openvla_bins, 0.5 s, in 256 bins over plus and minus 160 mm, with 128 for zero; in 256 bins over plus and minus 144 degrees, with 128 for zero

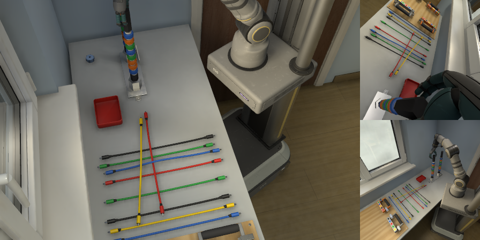R -187 -358 1399, 5 25 97, -16 96 -24, 44, tips 13 11 104, 20 67 105, 5 68 106. Base. Camera 1344, 0 -57 -82

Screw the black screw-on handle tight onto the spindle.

130 128 128 128 105 95 105 128 133 128 128 123 128 128 124 128 128 128 128
